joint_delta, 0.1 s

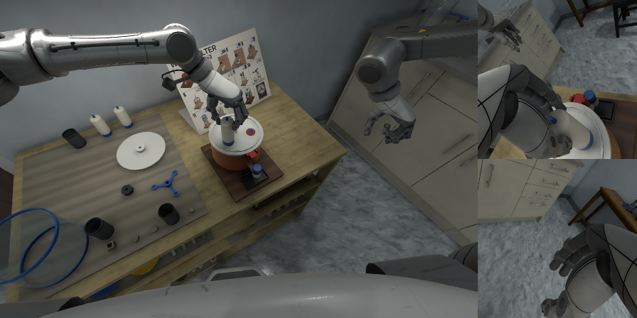R joints 89 79 -107 99 -94 96 -24, 490 -465 205, 0 0 -100, -51 -86 0, 42, tips 14 22 134, 26 79 135, 7 80 135, -11 44 71. L joints 82 44 -76 106 111 -54 -38, 555 -16 234, 0 0 -100, 32 95 0, 33, tips 15 -26 134, 26 -75 136, 7 -75 135, -11 -44 67. Torso joints 783. Base. Head -6 55. Camera 127 -9 670, 56 -6 -83, -10 -100 0

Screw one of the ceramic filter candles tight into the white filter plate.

R499499500498500499499501t500500500m500500500r500500500 L495432544385599322233485t501488497i499508498m500504499r500500497 T501 B500500500 E500500
